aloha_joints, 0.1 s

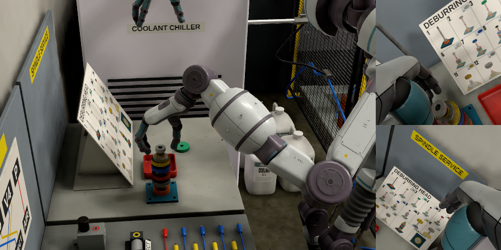R joints -9 138 28 117 94 -45 61, 651 -240 455, 0 0 -100, 100 0 0, 119, tips 21 -14 152, 30 130 154, 6 130 155. L joints 59 30 -41 109 30 -92 40, 725 100 183, 0 0 -100, -99 10 0, 59, tips 21 -18 153, 30 -98 155, 6 -98 155. Torso joints 537. Camera 960 1407 1033, -21 -84 -51, -97 24 0
[1.025, 0.522, -0.709, 1.905, 0.525, -1.606, 0.692, 0.50, 0.021, -0.018, 0.153, 0.030, -0.098, 0.155, 0.006, -0.098, 0.155, -0.156, 2.412, 0.489, 2.047, 1.646, -0.780, 1.069, 1.00, 0.021, -0.014, 0.152, 0.030, 0.130, 0.154, 0.006, 0.130, 0.155, 0.537]

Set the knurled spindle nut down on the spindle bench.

[1.025, 0.521, -0.709, 1.905, 0.525, -1.606, 0.692, 0.46, 0.021, -0.021, 0.153, 0.030, -0.095, 0.155, 0.006, -0.094, 0.155, -0.156, 2.412, 0.489, 2.047, 1.646, -0.780, 1.069, 1.00, 0.021, -0.014, 0.152, 0.030, 0.130, 0.154, 0.006, 0.130, 0.155, 0.537]
